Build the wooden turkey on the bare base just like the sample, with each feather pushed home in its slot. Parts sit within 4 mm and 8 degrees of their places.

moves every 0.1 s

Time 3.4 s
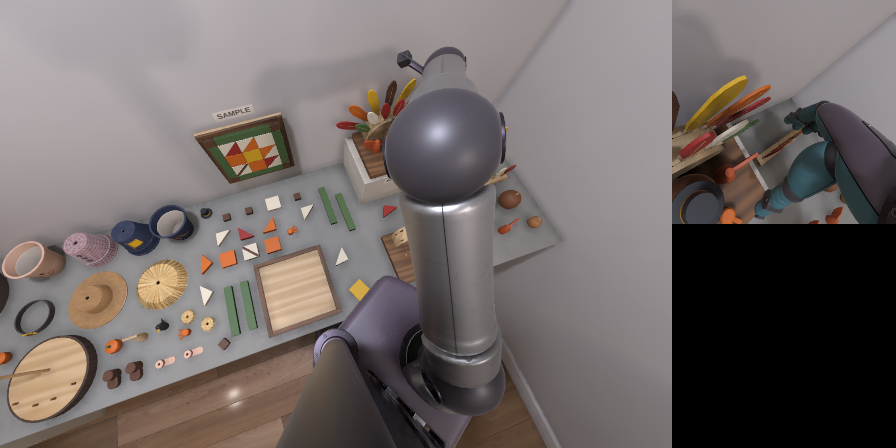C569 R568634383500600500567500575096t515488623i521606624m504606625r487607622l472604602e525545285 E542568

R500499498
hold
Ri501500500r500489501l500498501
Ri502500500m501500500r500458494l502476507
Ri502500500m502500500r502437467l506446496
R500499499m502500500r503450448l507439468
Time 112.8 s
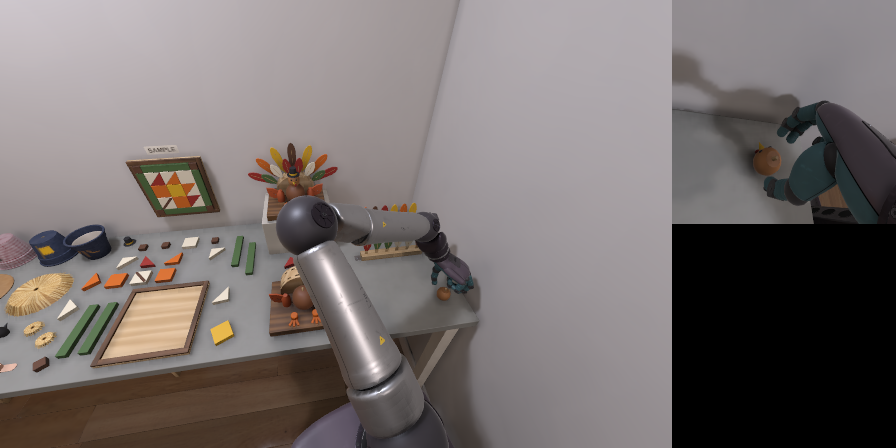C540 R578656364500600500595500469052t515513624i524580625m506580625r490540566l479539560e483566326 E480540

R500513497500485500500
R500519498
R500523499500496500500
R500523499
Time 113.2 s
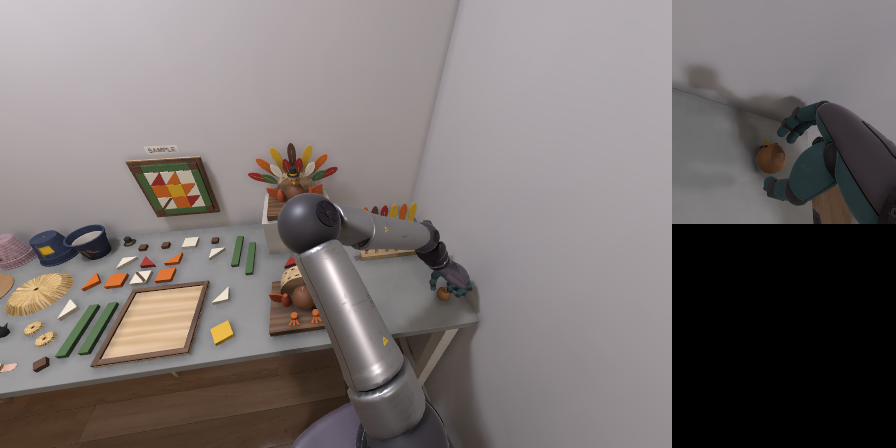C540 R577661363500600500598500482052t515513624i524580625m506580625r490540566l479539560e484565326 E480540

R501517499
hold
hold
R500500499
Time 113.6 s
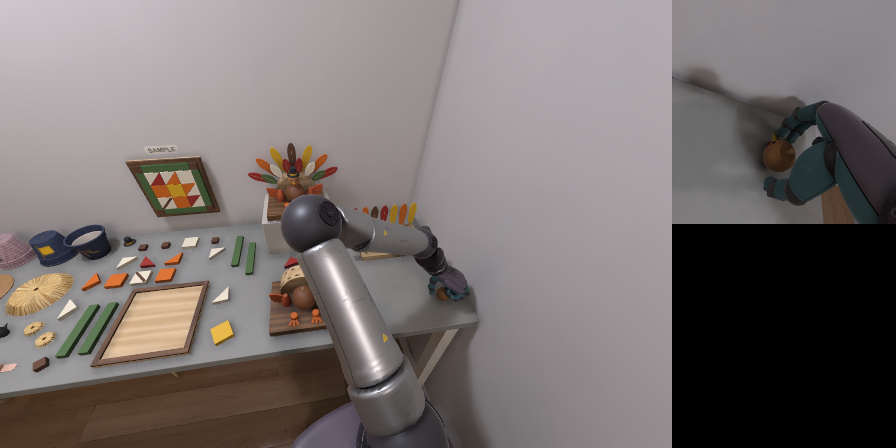C540 R578666363500600500598500482052t515513624i524580625m506580625r490540566l479539560e485567328 E480540

hold
Rt500506500i500495500m500495500
hold
Rt500506500i500495500m500495500
Rt500504500i500495500m500495500
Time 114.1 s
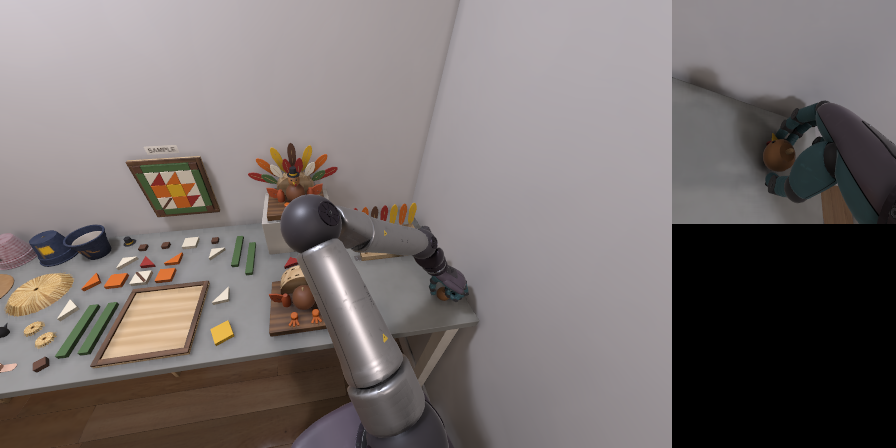C540 R577666363500600500598500482042t515518624i524576625m506575625r490540566l479539560e485567327 E480540

Rt500503500i500495500m500495500
Rt500503500i500495500m500495500
Rt500504500i500495500m500495500
Rt500499500i499500500m500495500
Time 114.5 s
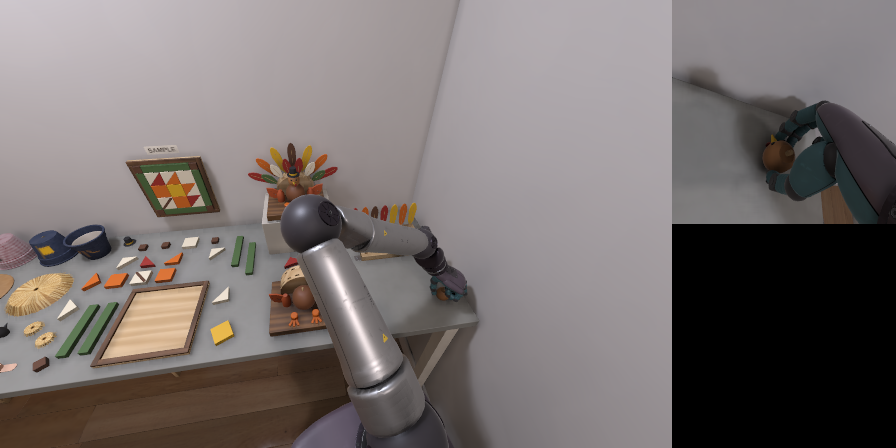C540 R577666363500600500598500482035t515521624i524571625m506570625r490540566l479539560e485567327 E480540

Rt501502500i499499500m500499500
Rt501508499i499497500m500498499r500500498l500500498
Rt501513498i500495499m500497498r500500497l500500497
Rt500509498i500496499l501500497
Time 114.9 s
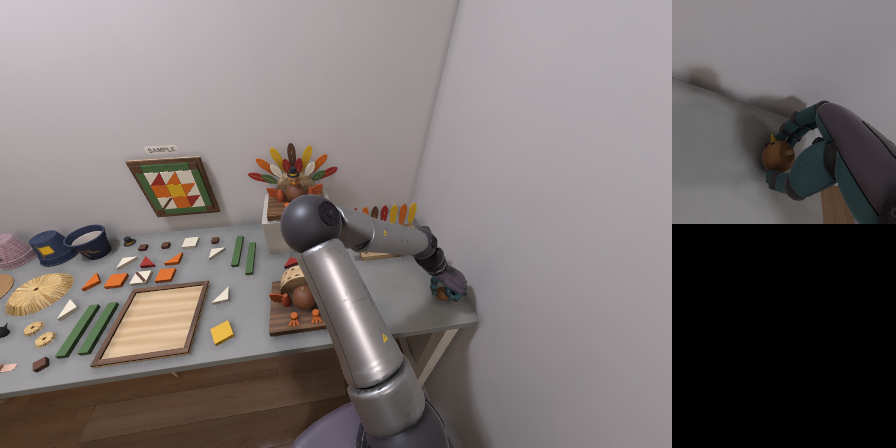C540 R577666363500600500598500482033t515522624i523570626m506569625r490540564l479539558e485567327 E480540

R501497499t500509499i500494499m500495499r500500497l501501497
R501492499m500495499r500500497
R501485499t501510498l500500498
R500480500r500500497l500500498
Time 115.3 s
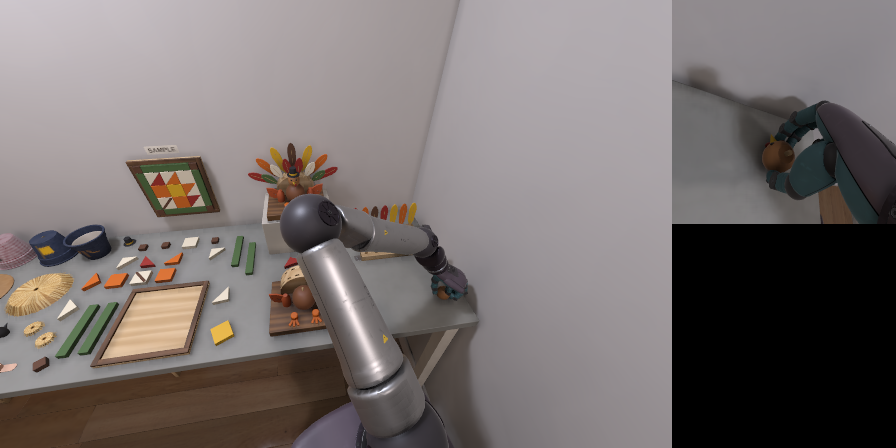C540 R578664363500600500598500482032t515521625i524569626m506568625r491540561l479540555e485566326 E480540

R500476500t501511498l500500498
R500474500r499500497l500501498
R501477499t501511498r499501498l500501498
R500485499
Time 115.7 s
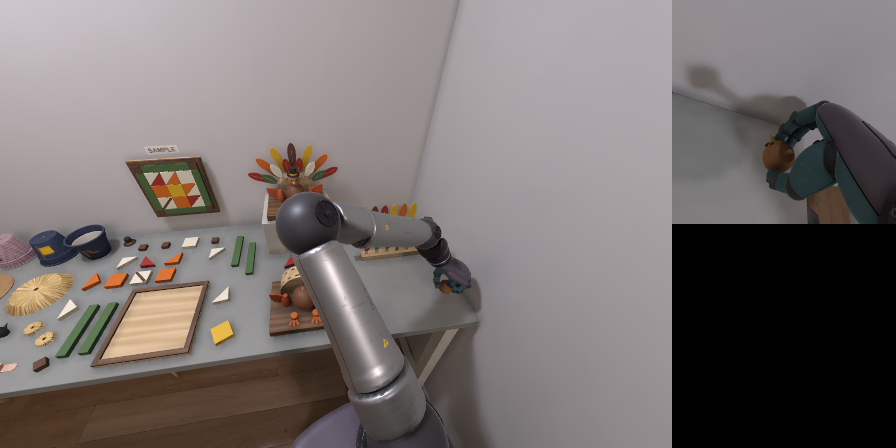C540 R577656363500600500598500482032t515522624i524570626m506569625r490540558l479540552e484563323 E480540

Rt501512498i499494499r500501499l500501499
Ri499494498m500495498r500501499l500501499
Ri499493498
Rm500494498r500501499
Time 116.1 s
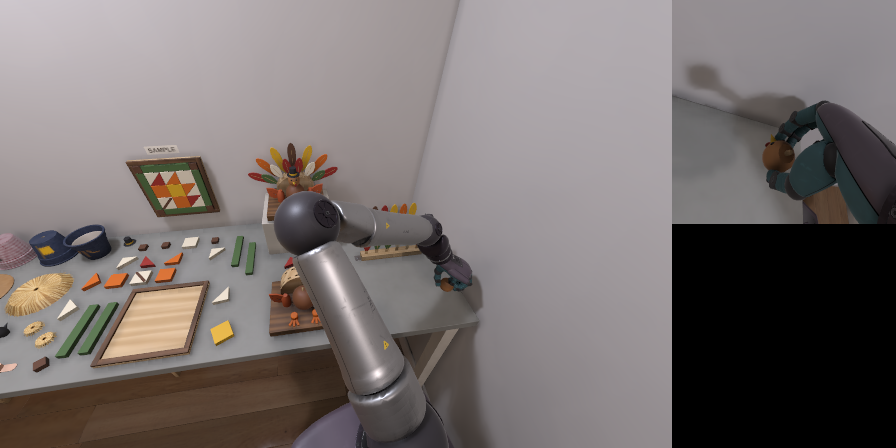C540 R577654363500600500598500482032t515522624i524569625m507568625r490541557l478542551e484562322 E480540

R500499499500499500500t502513498r500502499
R497499501500495500500
R493498503500491500500t502513497
R487497505500485500500
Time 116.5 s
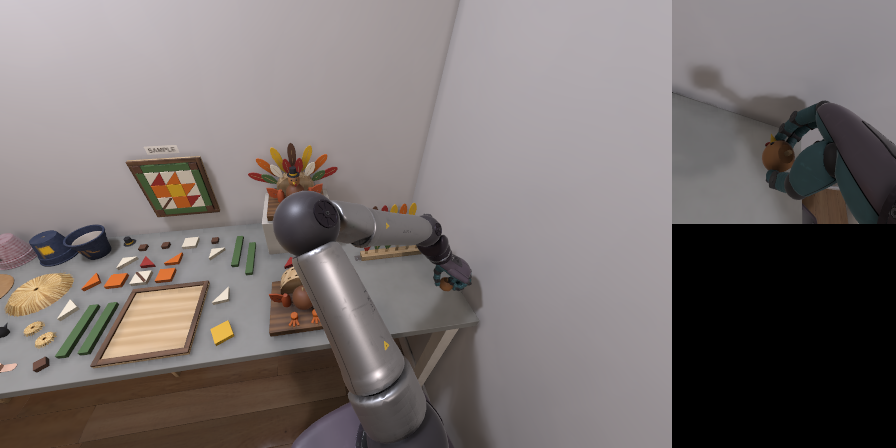C540 R577654364500600500599500486032t515522625i524569625m507568625r490543556l478542551e484561321 E480540

R482497507500480500500
R480496508501477500500
R479496509501475500500
R478495509500475500500
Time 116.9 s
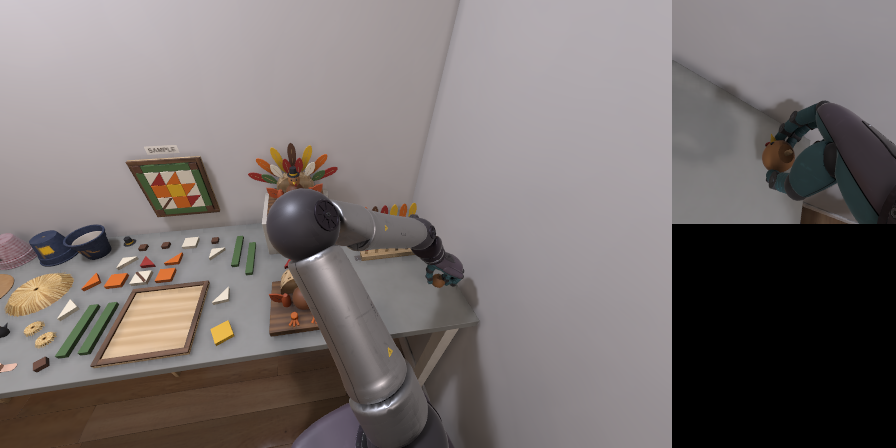C540 R571653366500600500600500510032t515522624i524569625m507568625r490543556l478542551e484556313 E480540

R478496509500475500500
R478496509500475500500
R479496509500475500500
R478495509500475500500
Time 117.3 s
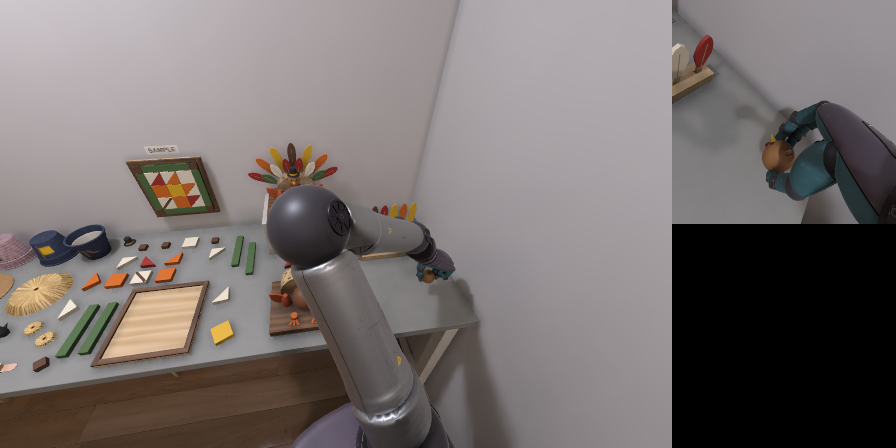C540 R563652369500600500593500537032t515522624i524569625m507568625r490543556l478542551e488549306 E480540

R479495509500475500500
R478495509501475500500
R479496508501475500500
R479496508500475500500
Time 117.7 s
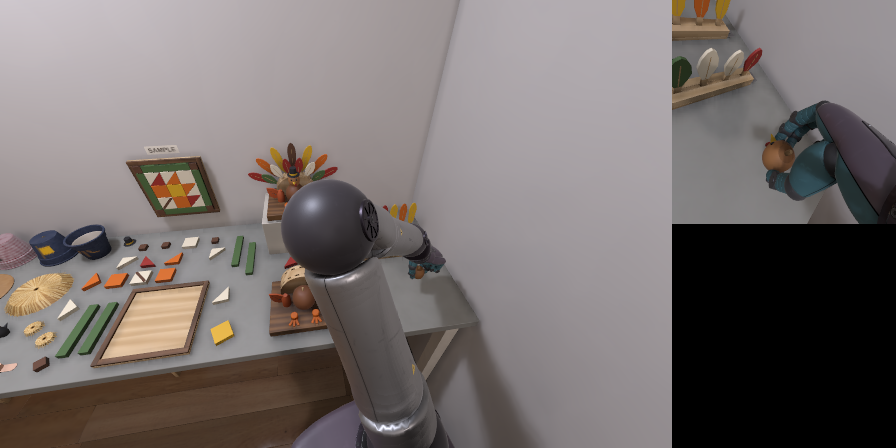C540 R556651372501600500579500561032t515522624i524569625m507568625r490543556l478542551e494544299 E480540

R479496509500475500500
R479495509500475500500
R478495509500475501500
R478495509500475501500
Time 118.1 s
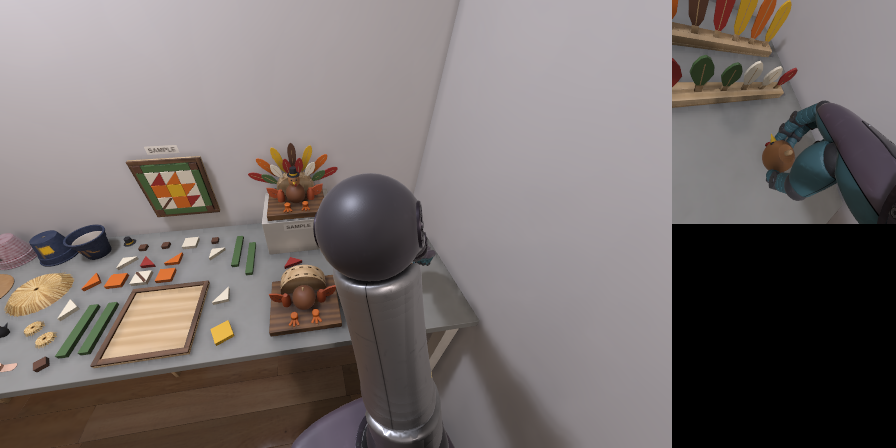C540 R549650375501600500559500580032t515522624i524569625m507568625r490543556l478542551e504539293 E480540

R478495508500475501500
R479494509501475500500
R479494509501475500500
R479494509501475500500
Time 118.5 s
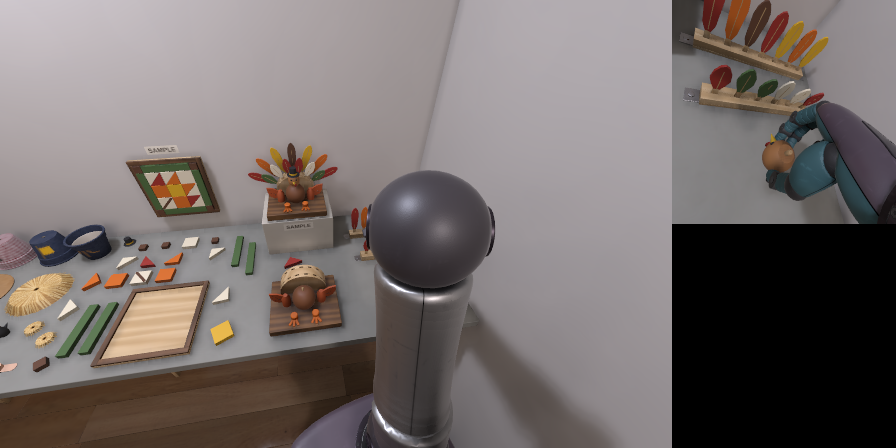C540 R542648378500600500535500594032t515522624i524569625m507568625r490543556l478542551e515537290 E480540

R478494509500475500500
R478495509500475500500
R477495509500474500500
R477495509500474501500
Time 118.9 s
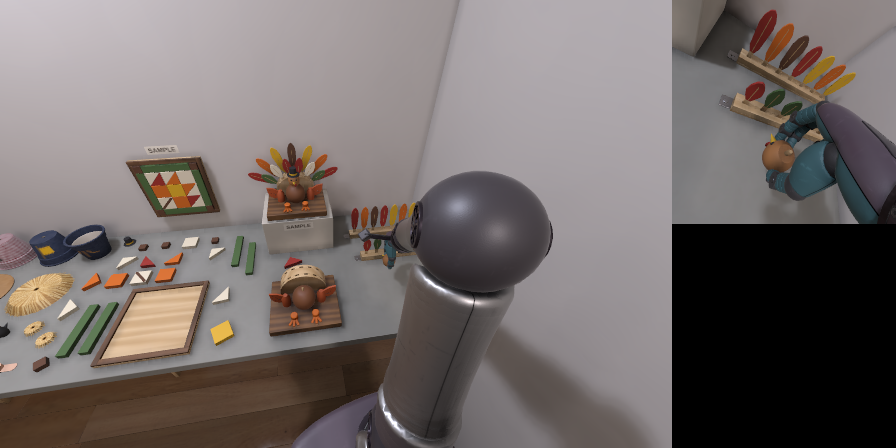C540 R535647381501600499508500600032t515522624i524569625m507568625r490543556l478542551e525536289 E480540

R477495509501474501500
R478495509501475501500
R478494509501475500500
R478494509500475500500
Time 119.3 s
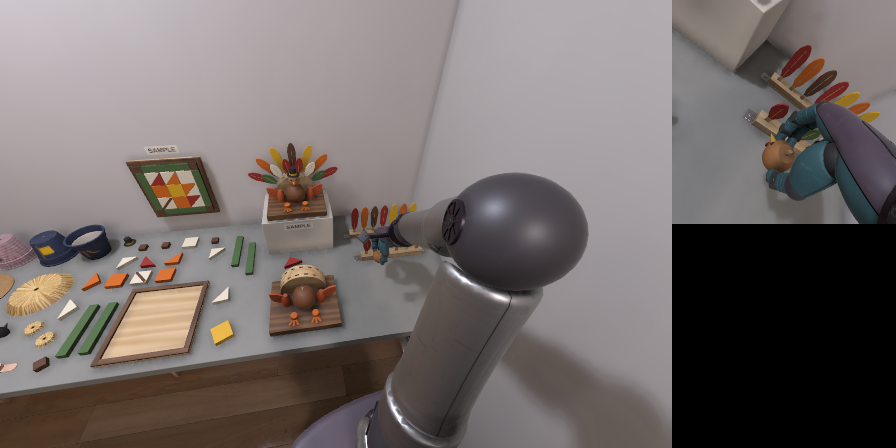C540 R529646384501600500484500599032t515522624i524569625m507568625r490543556l478542551e533537290 E480540

R478495507500474500500
R478495505500474501500
R480495502500476501500
R486496500500483501500
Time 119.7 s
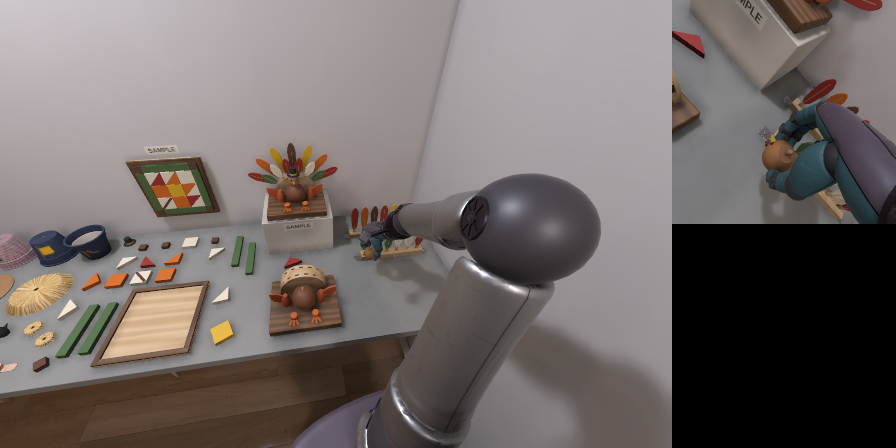C540 R521644386501600500453500589032t515522624i524569625m507568625r490543556l478542551e538539293 E480540

hold
R497499499500496500500
hold
hold
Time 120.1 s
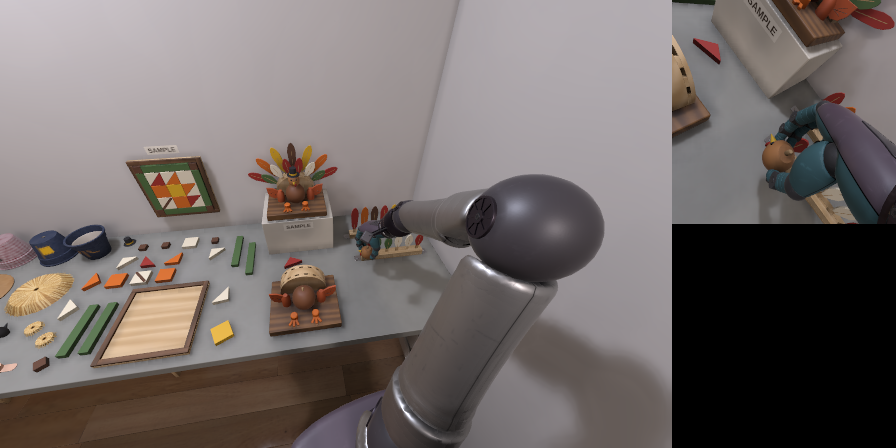C540 R519644387500600500446500584032t515522624i524569625m507568625r490543556l478542551e540540294 E480540

hold
hold
hold
R499500499
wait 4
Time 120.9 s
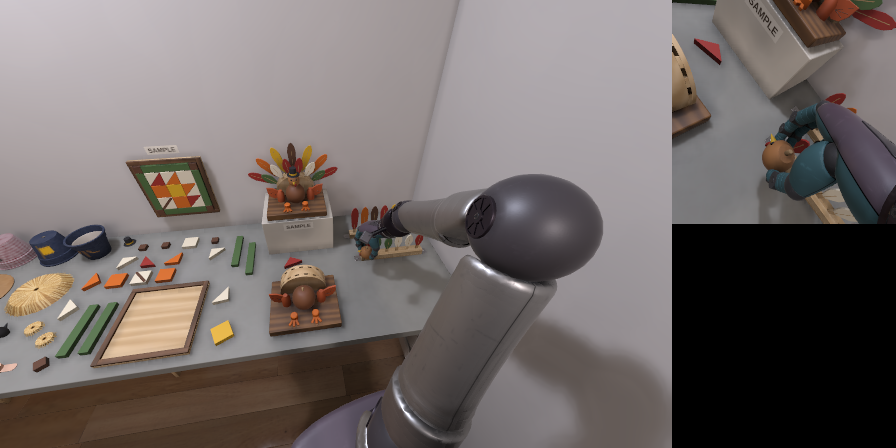C540 R519644387500600500446500584032t515522624i524569625m507568625r490543556l478542551e540540294 E480540

R494498496500492500500
R488497493500485500500
R483495490500478500500
R481495488500476500500
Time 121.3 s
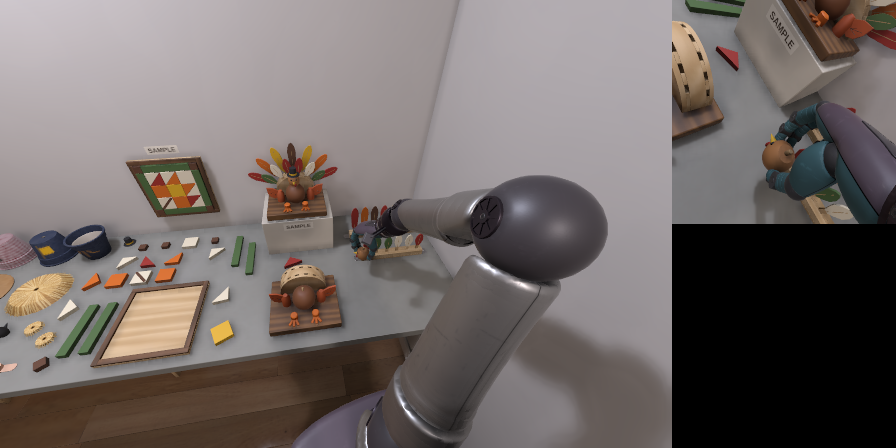C540 R516643385501600500436501577032t515522624i524569625m507568625r490543556l478542551e541540295 E480540

R481495486500475500500
R481495485500475500500t500513497m500495499
R481495485500475500500
R481495485500475500500
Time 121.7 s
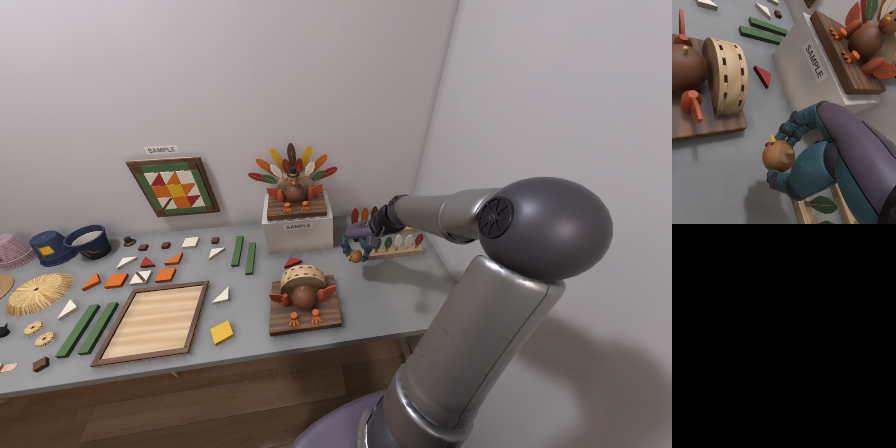C540 R509642380501600500415501553032t514522624i524569625m507569625r490543556l478542551e544541295 E480540

R480495485499475500500
R481495485499475500500
R480495485499475500500
R481495486500475500500
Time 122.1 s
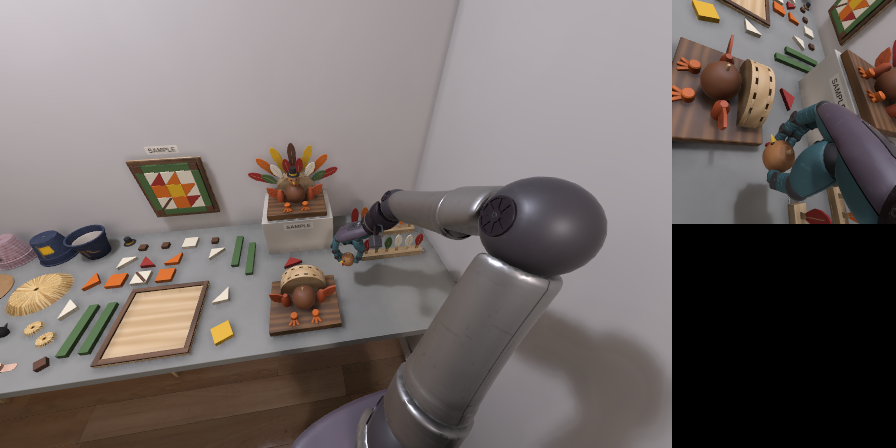C540 R503640376501600500404501528032t514522624i524569625m507569626r490543556l478542551e545542298 E480540

R481495485500475500500
R481495486500475500500t502513497
R481495485499475500500
R480495485499475500500
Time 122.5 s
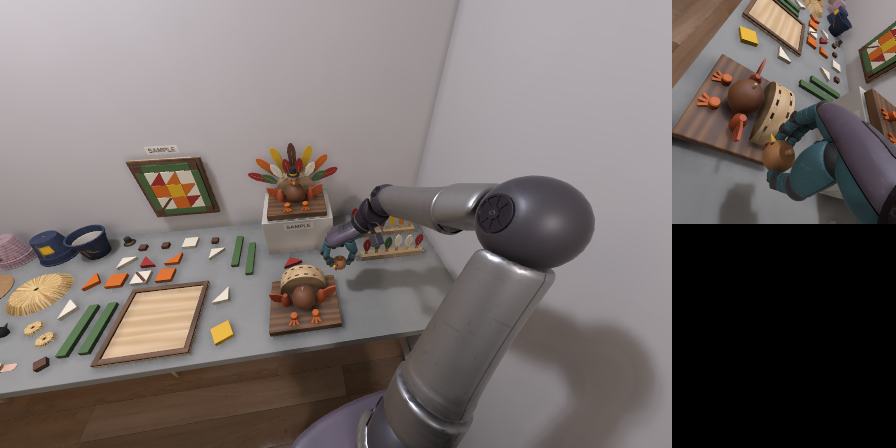C540 R497639372502600500400502504032t515522624i524569625m507569626r490543556l478542551e546544301 E480540

R481495485499475500500
R480495485499475500500
R481495485500475500500
R481495485500475500500
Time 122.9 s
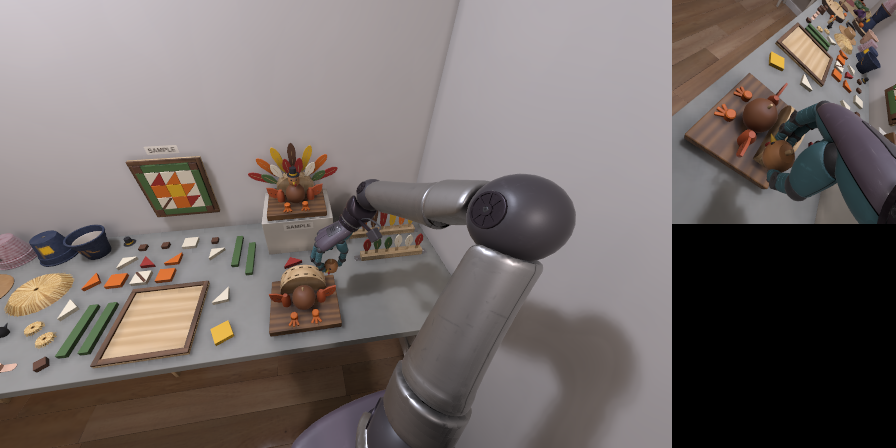C540 R490637367502600500404502473032t515522624i524569625m507569626r490543556l478542551e546546305 E480540

R481495485500475500500
R480495485499475500500
R481495485499475500500
R480495486499475500500
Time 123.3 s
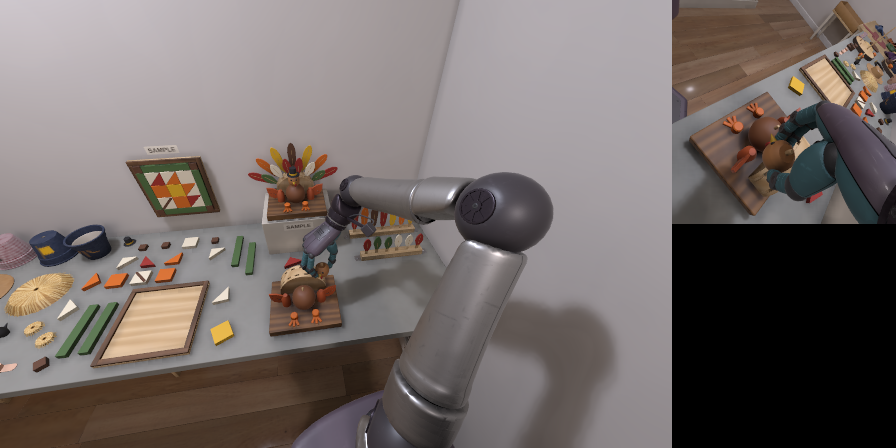C540 R484636362502600500415501447032t515522624i524569625m507569626r490543556l478542551e545548310 E480540

R481495485500475500500
R481495486500475500500t503513497i498493498
R481495485500475500500
R481495485499475500500
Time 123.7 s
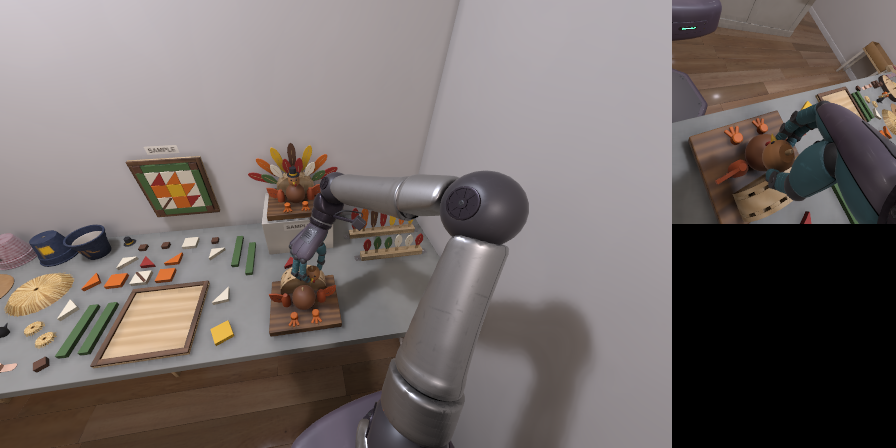C540 R478635358502600500433502426032t516522624i523570625m507568625r490543556l478542551e542550315 E480540

R481497485499476500500
R482500486499477500500
R486508490500483500500t500513498
R492515493500489500500
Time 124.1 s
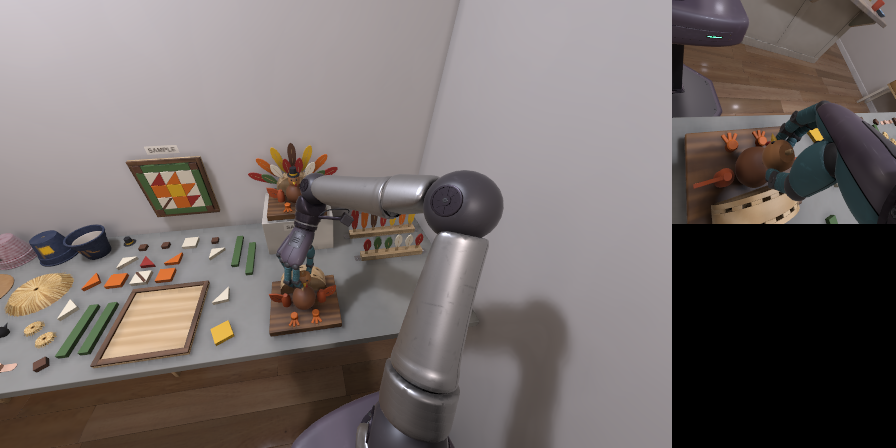C540 R472635354502600500452501412032t516522624i523570625m507568625r490543556l478542551e539553320 E480540

R496514496
hold
R500503499
hold
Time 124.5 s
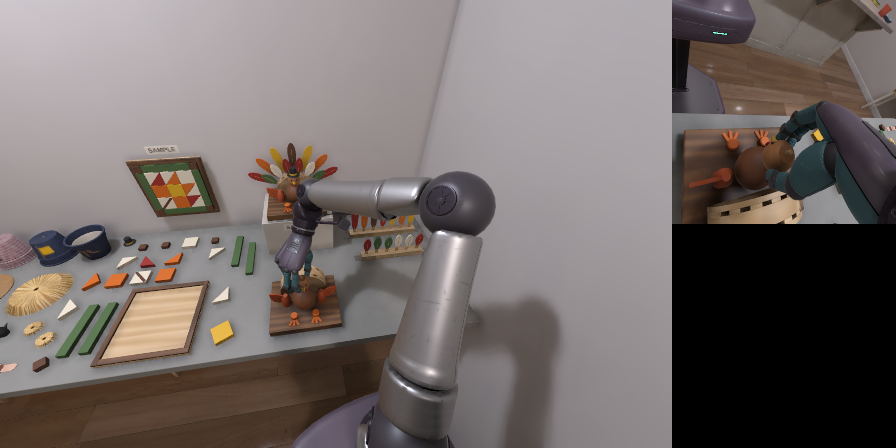C540 R471638353502600500455501411032t516522624i523570625m507568625r490543556l478542551e538554323 E480540

hold
R500500500501503501500
R500501501501506502500
R500501502501508502500
R500501502501509502500
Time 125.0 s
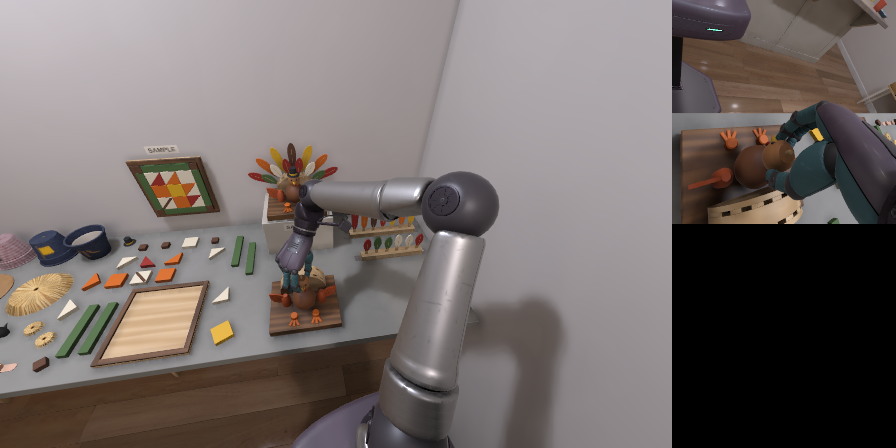C540 R471639354501600501450501413032t516522624i523570625m507568625r490543556l478542551e539554322 E480540

R500502501
R500503500
R500503499t499513497i500493499
R500503499
